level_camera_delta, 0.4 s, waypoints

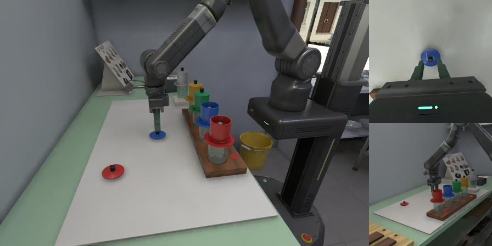R -98 350 660, 0 100 1, -17 0 99, 34. Base. Camera 409, 0 46 89, 100 -1 0

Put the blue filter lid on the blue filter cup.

R500524500499500500500 B500500500
